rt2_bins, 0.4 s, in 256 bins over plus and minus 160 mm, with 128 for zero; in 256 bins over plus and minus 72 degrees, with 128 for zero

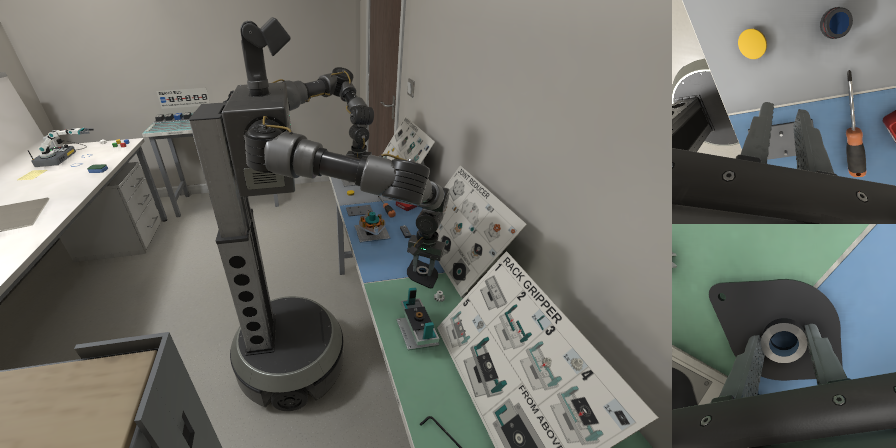R 544 -281 19, 0 0 -100, -82 57 0, 41. L 420 286 116, 0 0 -100, 93 -37 0, 22. Base. Camera 167 -1154 818, 8 83 -55, 99 -12 -4

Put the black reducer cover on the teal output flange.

0 128 128 128 127 128 128 183 128 128 128 128 128 128 205 128 128 128
